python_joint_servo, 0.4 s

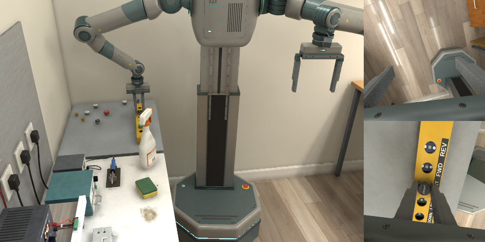R joints 8 76 -122 121 -31 -51 -71, -58 -445 63, 0 0 -100, -17 99 0, 27. L joints 74 57 -66 122 88 -103 63, 501 304 443, 0 0 -100, 0 -100 0, 128. Torso joints 930. Base. Camera 1694 -130 948, -88 -4 -48, -4 100 -1
right.servo_j([0.133, 1.334, -2.127, 2.120, -0.544, -0.883, -1.240])
right.gripper.move(0.027)
left.servo_j([1.291, 0.996, -1.157, 2.133, 1.536, -1.800, 1.102])
left.gripper.move(0.128)
torso.move(0.930)
base.move(0.000, 0.000, 0.000)

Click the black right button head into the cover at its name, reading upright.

right.servo_j([0.127, 1.298, -2.116, 2.068, -0.539, -0.866, -1.221])
right.gripper.move(0.001)
left.servo_j([1.293, 0.993, -1.156, 2.137, 1.538, -1.803, 1.108])
